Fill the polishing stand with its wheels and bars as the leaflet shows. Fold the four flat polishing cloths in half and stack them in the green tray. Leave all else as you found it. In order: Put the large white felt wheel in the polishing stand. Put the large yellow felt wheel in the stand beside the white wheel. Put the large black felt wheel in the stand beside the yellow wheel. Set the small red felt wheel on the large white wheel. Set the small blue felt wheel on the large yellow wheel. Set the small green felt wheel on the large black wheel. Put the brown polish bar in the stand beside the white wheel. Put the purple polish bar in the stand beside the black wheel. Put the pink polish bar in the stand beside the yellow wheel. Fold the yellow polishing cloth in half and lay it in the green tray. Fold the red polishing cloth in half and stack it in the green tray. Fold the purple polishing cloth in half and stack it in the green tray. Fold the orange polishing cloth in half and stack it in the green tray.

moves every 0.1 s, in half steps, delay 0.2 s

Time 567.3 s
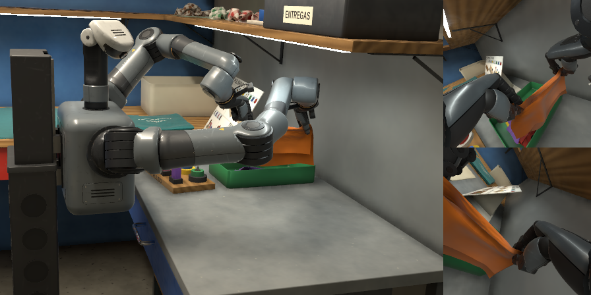C513 R570586687530590532491469595000t513539622i524550625m506558621r486543556e521571570 L525584677540590515486523404000t512456621i524447626m506439621r486457556e446527709

L498498504
hold
hold
hold
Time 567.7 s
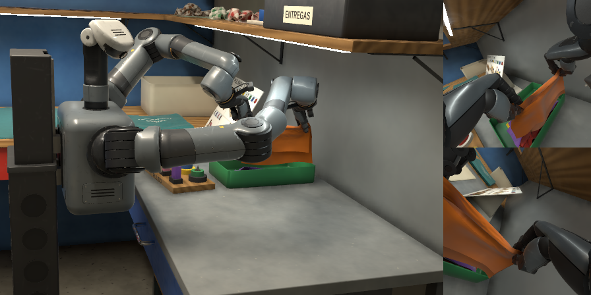C513 R569586690531589533489469594000t513539622i524550625m506558621r486543556e520570574 L525584679541590516488523403000t512456621i524447626m506439621r486457556e445527710

hold
hold
hold
hold
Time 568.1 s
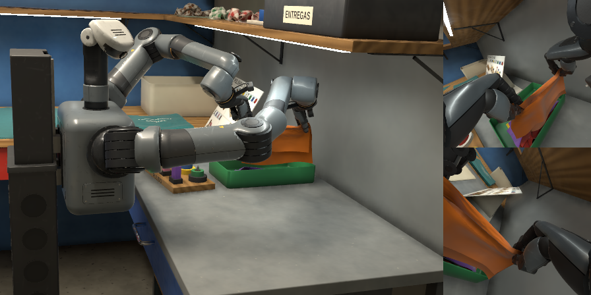C513 R569586690531589533489469594000t513539622i524550625m506558621r486543556e520570574 L525584679541590516488523403000t512456621i524447626m506439621r486457556e445527711

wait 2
R500502500
R498502502 L498500500
R495502505498500500500 L496500503
R493504509 L493500507498500500500
R491506511498500500500 L493502509
R493506511 L493504509498500500500
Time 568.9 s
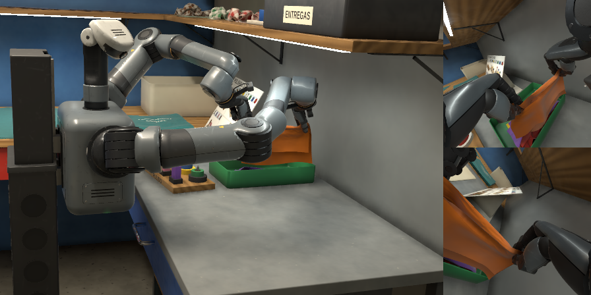C513 R569586691531589533489469594000t513539622i524550625m506558621r486543556e520570575 L525584679541590516488523403000t512456621i524447626m506439621r486457556e444528711

R493506509498500500500 L493506509498500500500
R493508507 L493508507498500500500
R493510507498500500500 L495508505498500500500
R495512505496500500500 L498510502498500502500
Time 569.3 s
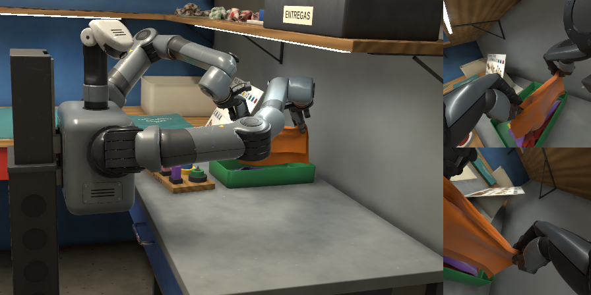C513 R567587693531590532489470595000t513539622i524550625m506558621r486543556e520570577 L524584681541590515488521403000t512456621i524447626m506439621r486457556e442528713

R498514504 L498514502496500502500
R500518502498500500500 L498518502
R498520502496500500500 L498518502498500500500
R498516504 L498516502496500500500
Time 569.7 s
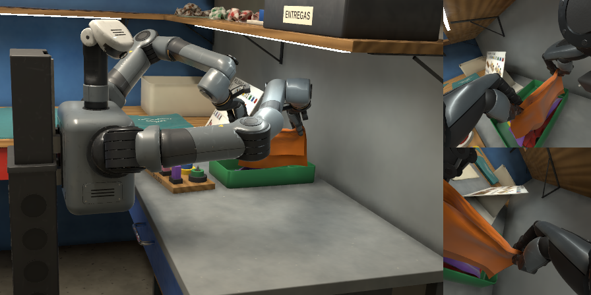C513 R566589694531590530489473595000t513539622i524550625m506558621r486543556e520570578 L523587682541590513488519403000t512456621i524447626m506439621r486457556e442529714

R498514504498500500500 L498514504
R497512506498500500500 L497514506498500500500
R497512508498500500500 L497514508498500502500
R497512508498500500500 L497514510496500502500
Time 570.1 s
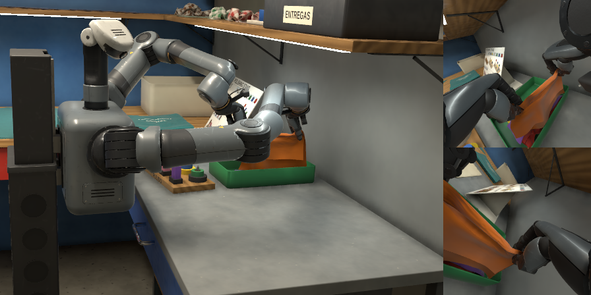C513 R565594695531591528489475596000t513539622i524550625m506558621r486543556e520572578 L522591682541591510488517402000t512456621i524447626m506439621r486457556e442531716

R497510508496500500500 L497514510
R497510508 L497514508498500500500
R497508506498500500500 L497514506498500500500
R498510504498500500500 L497514506498500500500
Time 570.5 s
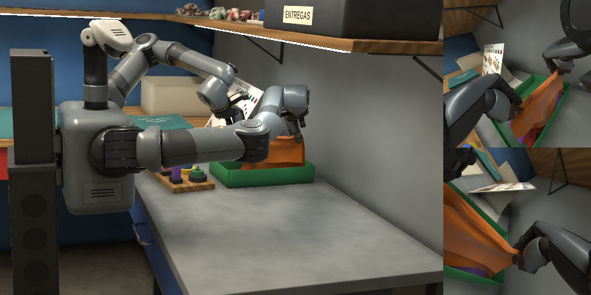C513 R565596696531591526489477597000t513539622i524550625m506558621r486543556e520572580 L522594684540591508488515402000t512456621i524447626m506439621r486457556e441532717

R500508504 L497514506498500500500
R500508504496500500500 L498516504
R500508504 L500516504498500500500e500500500
R498508502498500500500 L500514502
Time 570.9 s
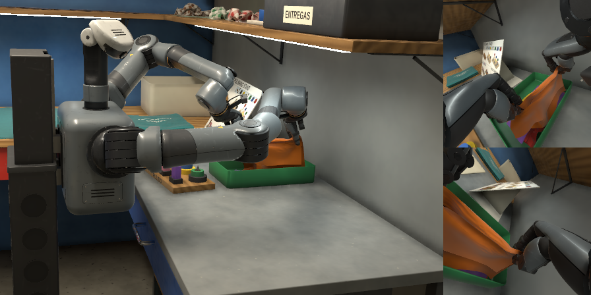C513 R564598697531592524489478597000t513539622i524550625m506558621r486543556e519573582 L521598686540591507488513402000t512456621i524447626m506439621r486457556e441534719

R498506500498500500500 L498512502
R500504500 L498510502
R500502502 L500508502
R500502502498500500500
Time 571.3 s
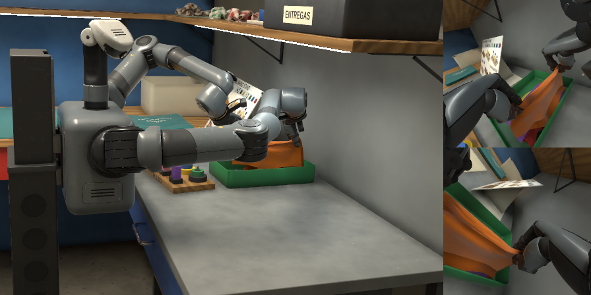C513 R564600698532592522489481597000t513539622i524550625m506558621r486543556e519573583 L521601686541591506488512402000t512456621i524447626m506439621r486457556e441534719

hold
hold
hold
hold
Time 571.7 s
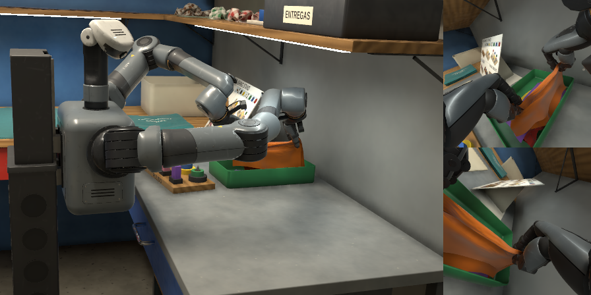C513 R564601698532592521489482598000t513539622i524550625m506558621r486543556e519573584 L521602687541591506488512402000t512456621i524447626m506439621r486457556e441534719

hold
R498498498 L500494498
R498496498502500500500 L500490498
R498494498 L500484496498498500500
R498492498502500500500 L500482496
R498492496 L500482496
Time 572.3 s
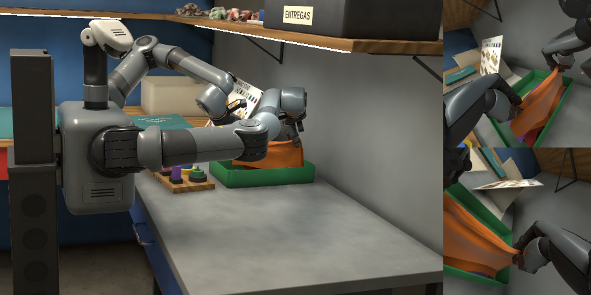C513 R564600698532592522489481598000t513539622i524550625m506558621r486543556e519573583 L521601686541591506487512402000t512456621i524447626m506439621r486457556e441534719

R498492496502498498500e501492490 L501482494
R498492496504498500500 L503482492500498502500
R500492496504500500500 L503482490
R501494494 L503484490
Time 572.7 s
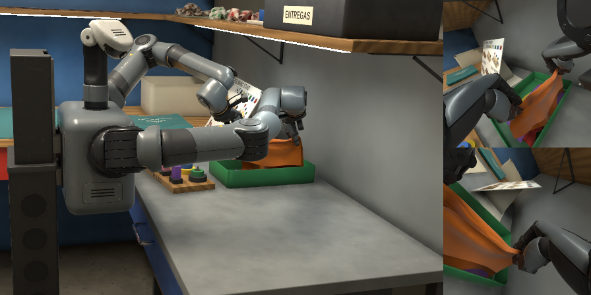C513 R564599697532592523488480597000t513539622i524550625m506558621r486543556e519572582 L521597685541591506488511401000t512456621i524447626m506439621r486457556e440533719

R499494494502500500500 L503484490
R498492496 L503486490
R501492494502500500500 L503488488500498500500
R503492494504500500500 L504490484
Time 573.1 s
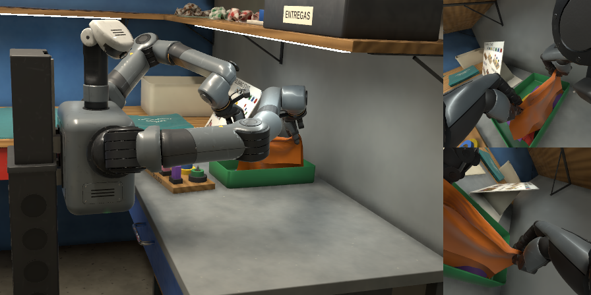C513 R564597696531592525488478597000t513539622i524550625m506558621r486543556e520572580 L522593683540592506489511401000t512456621i524447626m506439621r486457556e441532717

R503494492504500500500 L506490483500498500500
R501494492504500500500 L506490483
R501494494 L504490482
R501496494502500500500 L504494482
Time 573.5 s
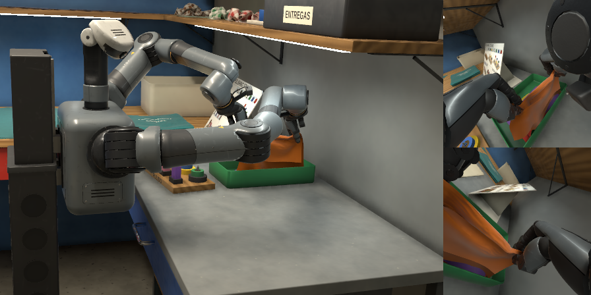C513 R564595695531591527488475596000t513539622i524550625m506558621r486543556e520572578 L523591680539592507490511401000t512456621i524447626m506439621r486457556e444531715

R501498492 L506498483
R503502492 L506504481500498500500
R501502492 L504508480
R501504494 L501512488
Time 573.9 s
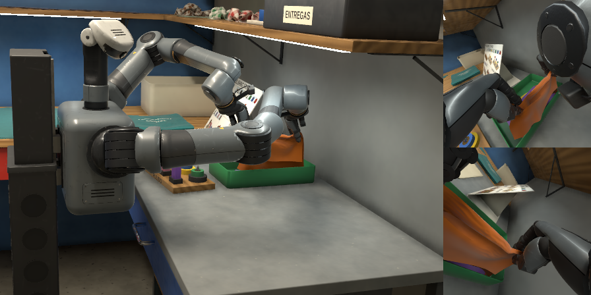C513 R564595693531591529488474596000t513539622i524550625m506558621r486543556e520572576 L525590676540592507491511401000t512456621i524447626m506439621r486457556e446530712

R502504498 L500514496
R502506502 L498516504
R501506506 L495516509
R501506506 L494514513
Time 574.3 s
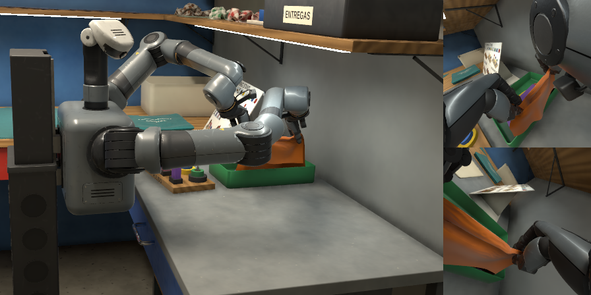C513 R565596692531591529488474596000t513539622i524550625m506558621r486543556e521573575 L525593674540592507491511401000t512456621i524447626m506439621r486457556e449531710

R499504506 L494510515
R497504508 L494506515
R497504508 L494504515
R499502508498500500500 L494502519e483498510
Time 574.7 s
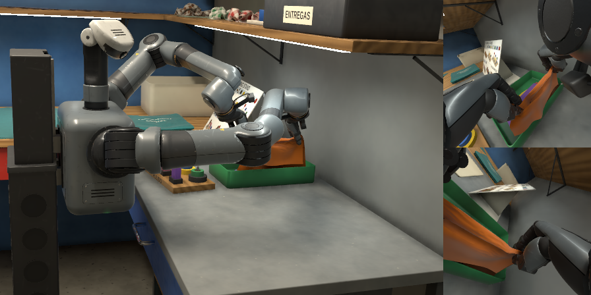C513 R565597694531591528488474596000t513539622i524550625m506558621r486543556e520573576 L524595676540592507491511401000t512456621i524447626m506439621r486457556e448532712

R499502510 L493502521e482498512
R497502510498500500500 L491502521498500500500e482502514
R497502510496500500500 L494504519
R497502508 L494504517
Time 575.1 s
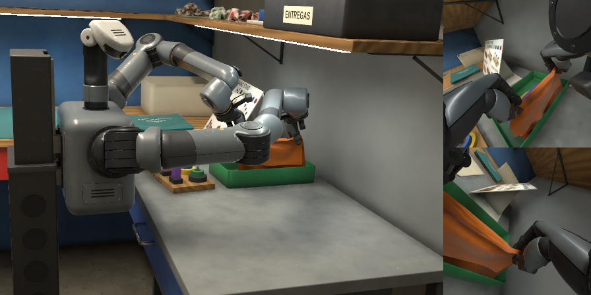C513 R564598696531591527488475596000t513539622i524550625m506558621r486543556e520573578 L523596681540592507491511401000t512456621i524447626m506439621r486457556e445532715

R497502506498500498500 L494506513
R500504504498500498500 L497508512498500500500
R498506504496500500500 L497510510
R498508504 L497514508498500500500
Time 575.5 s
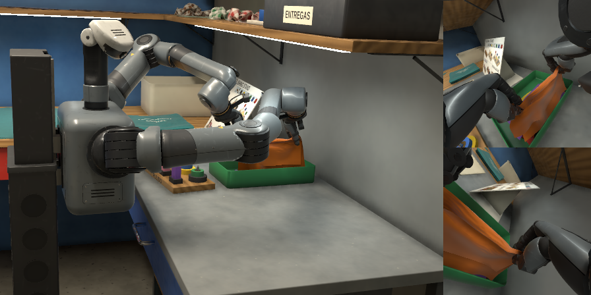C513 R564598697532591526488477597000t513539622i524550625m506558621r486543556e520573580 L522597684540592506491510401000t512456621i524447626m506439621r486457556e442533717

R500506504496500500500 L497516506
R500506502 L500514504498500502500
R500504500498500500500 L500510504
hold
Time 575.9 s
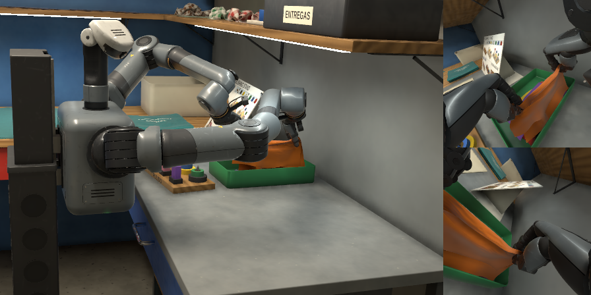C513 R564600698532592523488480597000t513539622i524550625m506558621r486543556e519572582 L521600686540592505491509401000t512456621i524447626m506439621r486457556e441534719

hold
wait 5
R500502500 L500502500
R500506500 L500506500
R500510502498500500500 L500510500
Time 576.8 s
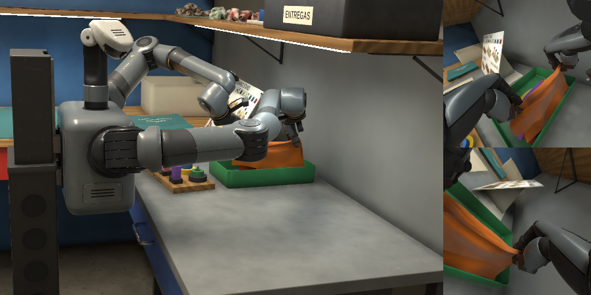C513 R564600698532592522488481597000t513539622i524550625m506558621r486543556e519572583 L521601686539592504491508401000t512456621i524447626m506439621r486457556e441535719

R500510502 L500512502498500498500
R500510502498502502500 L500514502
R500512502 L500514502
R500512502498500500500 L502516502
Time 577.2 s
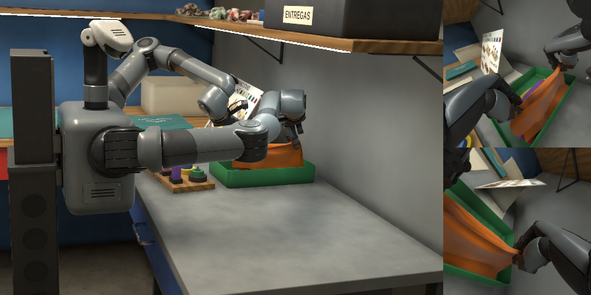C513 R564602698532592521488482598000t513539622i524550625m506558621r486543556e519573583 L521604687540592503491508401000t512456621i524447626m506439621r486457556e441535720

R502512500 L502516502498500500500
R502514502498500500500 L502514502
R502514502 L500514502498500502500
R500512504498500500500 L500514502498500502500
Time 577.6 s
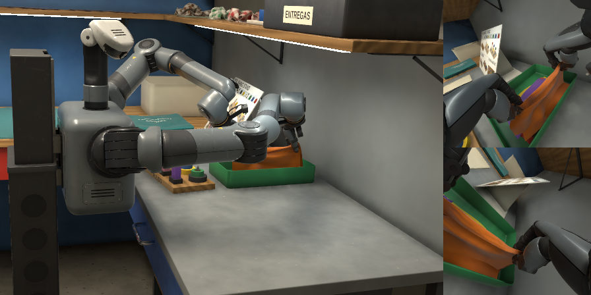C513 R564605698532593520489483598000t513539622i524550625m506558621r486543556e519574584 L521607687540592503491507401000t512456621i524447626m506439621r486457556e442537720

R500512504 L500514504
R499510506498500500500 L499512506498500500500
R499510508 L499508508
R497508512498500500500 L499506510498500500500
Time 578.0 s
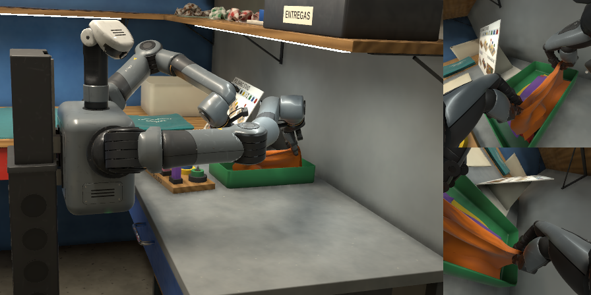C513 R564608699532593519489484598000t513539622i524550625m506558621r486543556e519575585 L521610687539592502491506401000t512456621i524447626m506439621r486457556e443538721

R497506512 L497506512
R497502510498500500500 L497504510498500500500
R499502508 L497502508
hold
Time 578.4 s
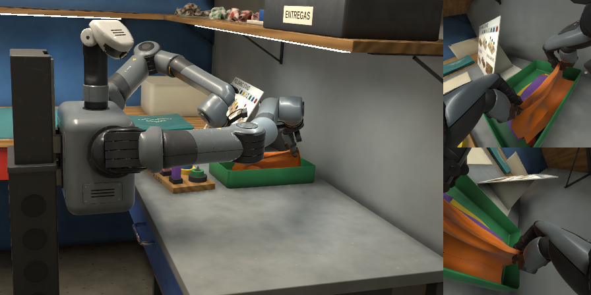C513 R564610702532593517489486598000t513539622i524550625m506558621r486543556e518575588 L521612690540592500491504401000t512456621i524447626m506439621r486457556e441539722

L500500500
hold
hold
R498494500
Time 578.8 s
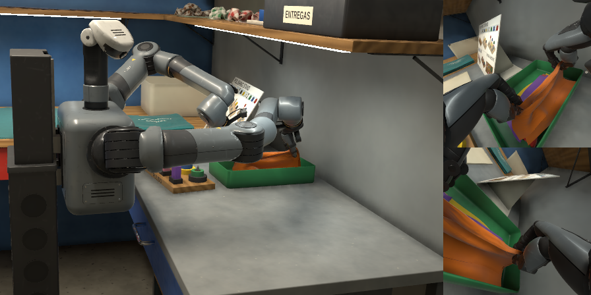C513 R563610702532593517489486598000t513539622i524550625m506558621r486543556e517575590 L521612691540592500491504400000t512456621i524447626m506439621r486457556e440539723

R498490498 L500498498
R498486496e501488494 L500496498
R501484494502500498500e503486490 L500494496
R501482492 L500494496500498502500
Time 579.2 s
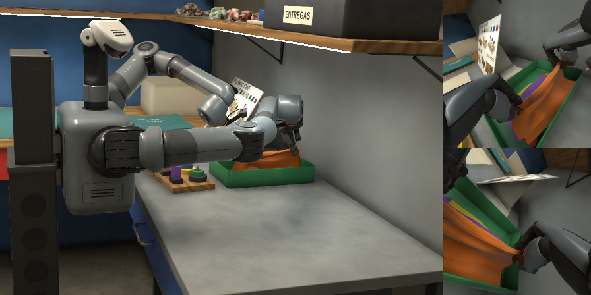C513 R563609702532593517489486598000t513539622i524550625m506558621r486543556e517575589 L521612690540592500491504400000t512456621i524447626m506439621r486457556e440539723

R501486490502500500500 L502496496
R501490488 L502498496
R501490488 L502496496
R502492486502500500500 L501494494
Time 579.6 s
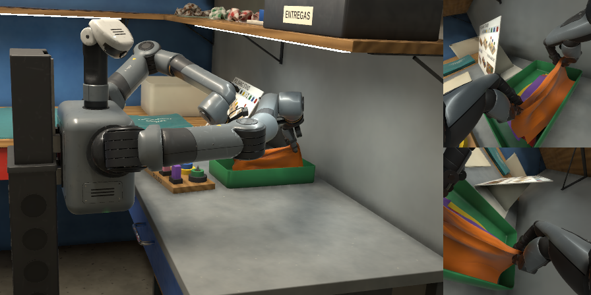C513 R564605700533593518489485598000t513539622i524550625m506558621r486543556e518573587 L521611690539592500492504400000t512456621i524447626m506439621r486457556e441538722

R504494484 L501496494
R504496480502500500500 L503498494
R504498480 L503498494
R504500484 L501498494
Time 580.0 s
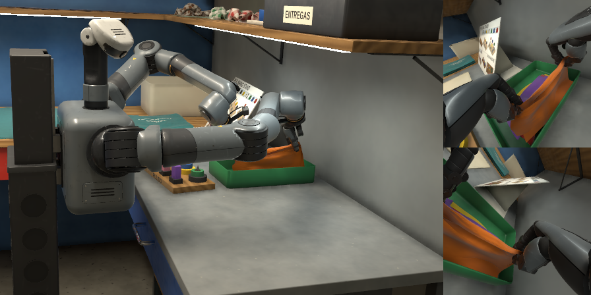C513 R564604698532593519489484598000t513539622i524550625m506558621r486543556e519573584 L521610689539592500492504400000t512455621i524448626m506439621r486457556e442538722

R505500489 L500498496
R503508492 L502500498
R505516495
R506518497 L500504500
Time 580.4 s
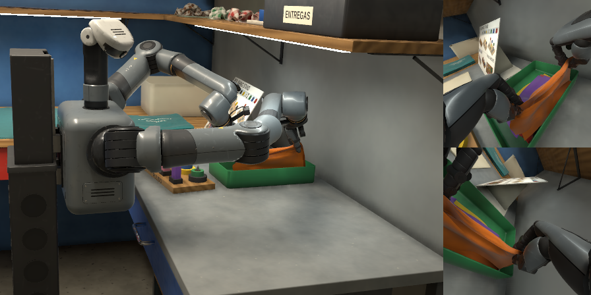C513 R565604694532592520489483598000t513539622i524550625m506558621r486543556e520573580 L522610688539592500492504400000t512455621i524448626m506439621r486457556e443538721

R504516500 L500506500
R499514506 L500506502
R499514512498500500500 L497506506
R498512514 L497506508
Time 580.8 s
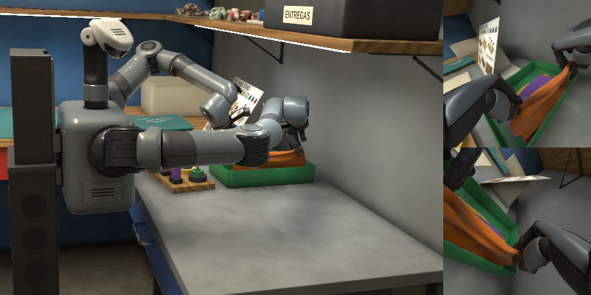C513 R566607694532593520489483598000t513539622i524550625m506558621r486543556e520575580 L522611688539592500492504400000t512455621i524448626m506439621r486457556e443538721

R496510516498500500500 L497506508
R496506514 L497504506
R496506514498500500500 L497504506498500500500
R496504516 L499504508
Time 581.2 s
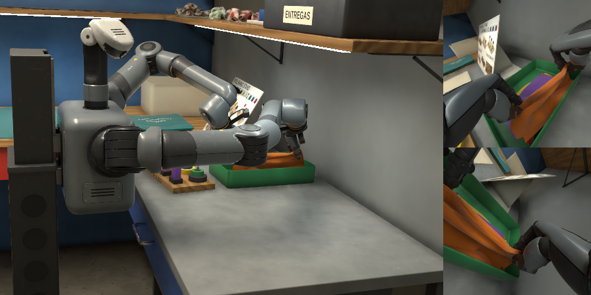C513 R565610697532593518488485598000t513539622i524550625m506558621r486543556e519576583 L522612689539592500492503400000t512455621i524448626m506439621r486457556e443539722

R496504518 L497504510
R496504516 L497502512
R496504514 L497502510498500500500
R497502512 L497502506
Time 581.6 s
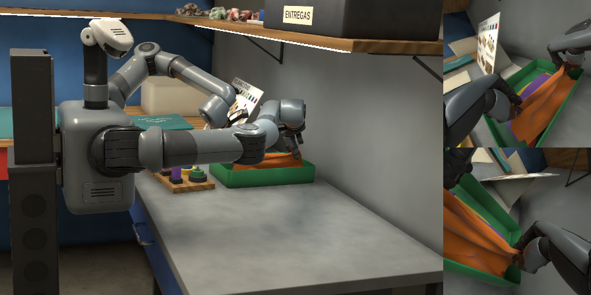C513 R565611700532593518489485598000t513539622i524550625m506558621r486543556e518576587 L521613691539592499492503400000t512455621i524448626m506439621r486457556e441540723

R497500510 L498500504
R498500504498500500500
R500500500 L500500500
hold
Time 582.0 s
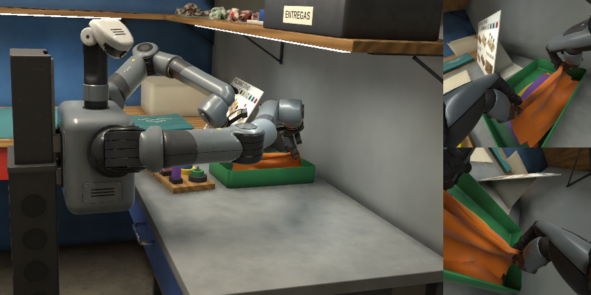C513 R564612703532593517488486598000t513539622i524550625m506558621r486543556e517576589 L521613692539592498492502400000t512455621i524448626m506439621r486457556e440540724

hold
R498500504 L500500502
R497502508 L498500504498500500500
R497504510 L497502508496500500500
R497504510 L497504510
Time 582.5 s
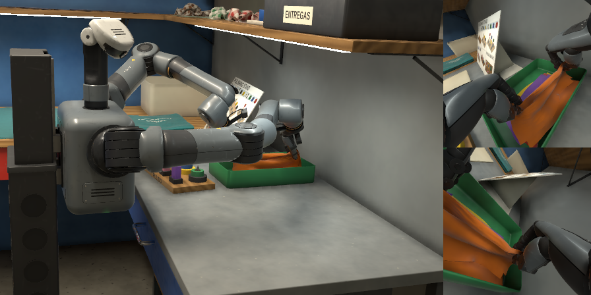C513 R564612703532593517489486598000t513539622i524550625m506558621r486543556e517576590 L521613692539592498492502400000t512455621i524448626m506439621r486457556e439540724

R497506512498500500500 L499504510496500502500
R496508514 L499504510
R496508514498500500500 L497504510496502500500
R496506514 L497506510496502500500
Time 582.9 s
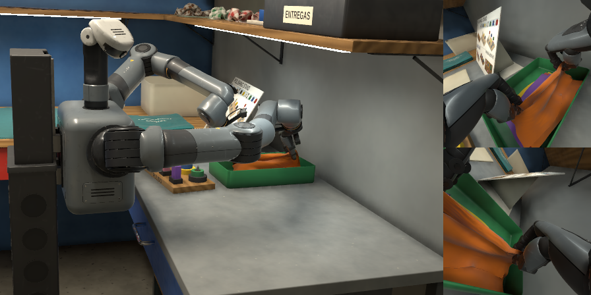C513 R563613705532593516488487598000t513539622i524550625m506558621r486543556e516576593 L520614694539592496491499400000t512455621i524448626m506439621r486457556e437541726

R496506514498500498500 L497506510496500500500
R494508513 L499506510496500502500
R497510512498500500500 L497506510496500502500
R497510512 L497508510
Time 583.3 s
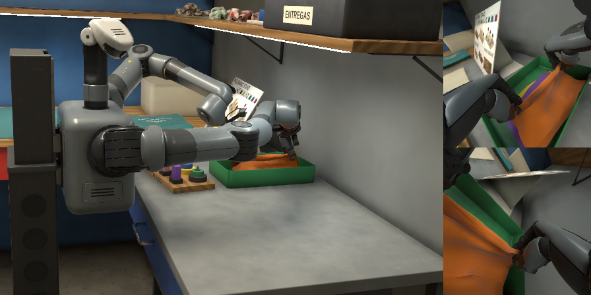C513 R563614708533593515488488599000t513539622i524550625m506558621r486543556e514577597 L520615696539592493491496401000t512455621i524448626m506439621r486457556e435542727

R495510511 L497508510496500500500
R497510512498500500500 L499508510
R497510512 L497508510496500500500
R497508512 L497510510
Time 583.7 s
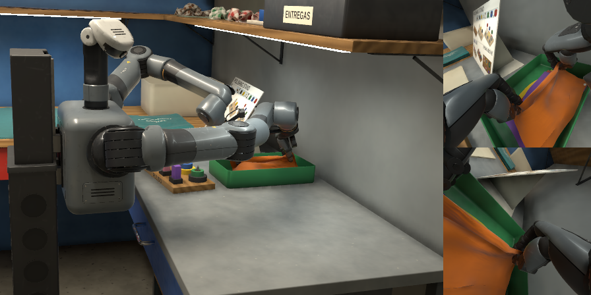C513 R562616711533593514488489599000t513539622i524550625m506558621r486543556e513577600 L519617698538592490491493401000t512455621i524448626m506439621r486457556e432543729

R497510510 L497510508496500502500
R497508508498500500500 L499508506
R497508506 L499506506
R497504506 L500504504498500500500
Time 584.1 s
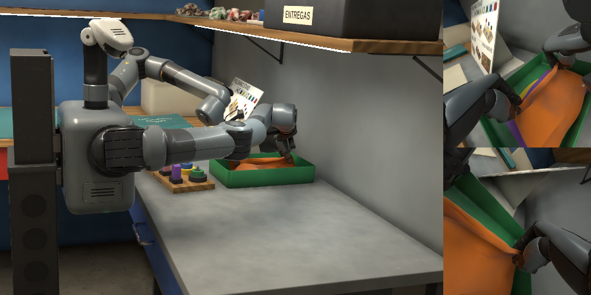C513 R561619713533593513488490599000t513539622i524550625m506558621r486543556e511578604 L519619700538592488490491401000t512455621i524448626m506439621r486457556e431545730

L498502502
hold
L500500500
hold
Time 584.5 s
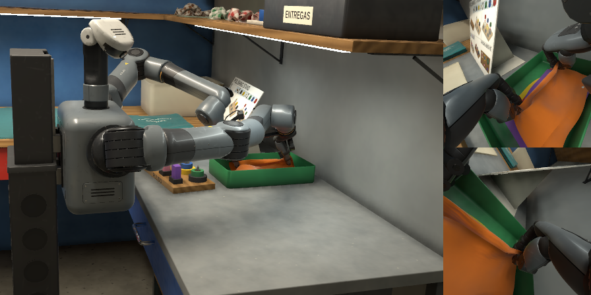C513 R561620714533594512488491599000t513539622i524550625m506558621r486543556e509578605 L518620701538591486491489401000t512455621i524448626m506439621r486457556e430545731

R500500500
R500502500t506517493i499489495m500499500r500499503 Lt507484493i499512495m500501500r500501502
Rt504500499i500504499m500505502r500499505 L500500500502498500500t505503499i500498498m500497502r500501505
R500502500t504489502i501514501m500508504r500496507 L500502500t505516502i501487499m500494503r500502509
R500502502t504485502i502517499m500508503r500498507 L500502500500500500500t505520503i501485499m500495503r500501508
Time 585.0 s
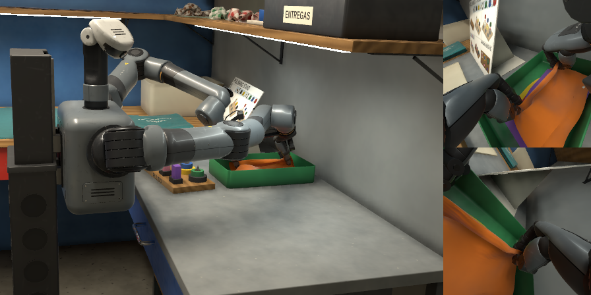C513 R561620714533594512488491599000t513540621i524551625m506559621r487542557e509578605 L518620701538592487491489401000t512455621i524447626m506439621r487458557e430545731

R498502504t502486503i501515500r500500506 L500502502t504519503i501485500
R497502508t500494501i501507499r500501504 L498500504t501508501i501494500r500500503
R497500508i500501500 L497500506t500501500i500499500e494494497
R497500506 L497500506
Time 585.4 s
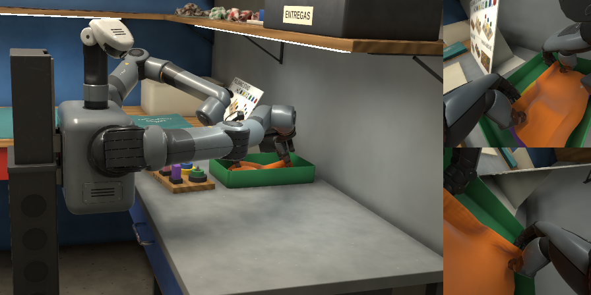C513 R561621715533594512488491599022t517528623i525566624m506567624r487540565e509579606 L519621701538592487491490401023t517473624i525434624m506433624r487459566e430545731

R500500504t500501500 L499498506
R499500506 L500498504
R497500508 L498498504
R497500506 L498498504
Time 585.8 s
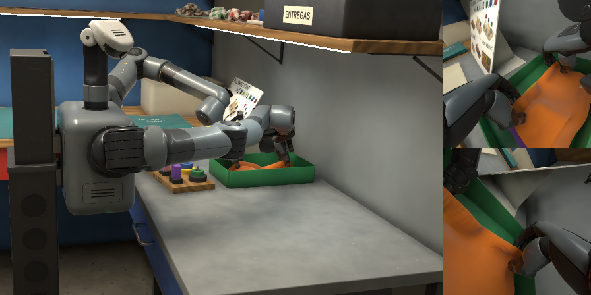C513 R560621716533594512488491599025t517526624i525567624m506567625r487540567e508579608 L518621703538592487491490401025t517474624i525432624m506433625r487459567e429545730

R497498506 L500496504
R497498506 L500496504
R497498506 L498498504
R499496506 L498498504
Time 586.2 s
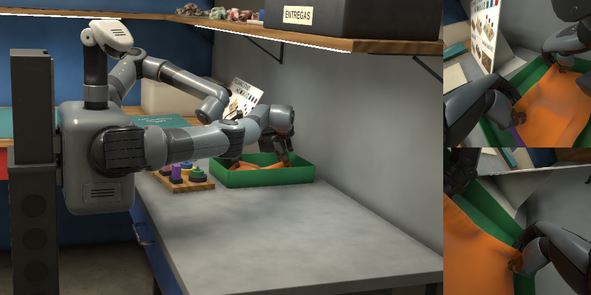C513 R560621718533594512488491599024t517527624i525567624m506567625r487540567e506579610 L518620704538592487491490401024t517474624i525433624m506433625r487459567e428545731

R497496506
R497498506 L500496502
hold
R500498502
